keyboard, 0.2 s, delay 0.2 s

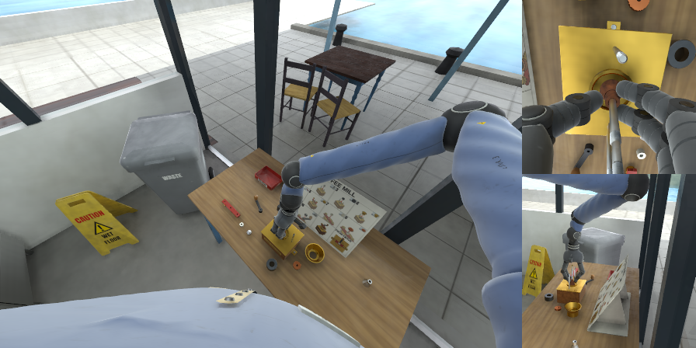R 100 819 351, -1 100 0, -71 -1 -70, 13, tips 0 -19 176, 15 17 178, -15 18 178. Camera 947, 0 77 64, 100 0 0

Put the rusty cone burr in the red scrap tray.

> x12 thumb 0 3 0 index 0 -2 0 middle 0 -2 0
